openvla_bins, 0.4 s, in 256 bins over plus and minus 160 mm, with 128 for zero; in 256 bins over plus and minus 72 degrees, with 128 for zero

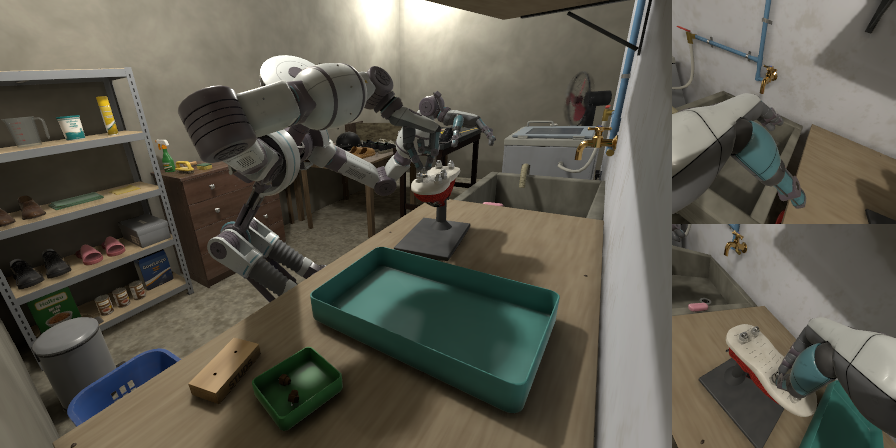R 250 -172 981, 16 92 36, 96 -7 -26, 0, tips 22 46 153, 24 71 156, 9 55 81. L 533 -323 1340, 6 90 -43, -99 10 6, 119, tips 21 13 152, 30 -130 154, 6 -130 154. Camera 467, -8 -92 -37

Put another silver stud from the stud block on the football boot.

127 126 128 128 128 128 0 128 128 128 128 126 127 128 127 128 128 128 128 128 128 128 255 128 128 128 128 128 128 128 128 128
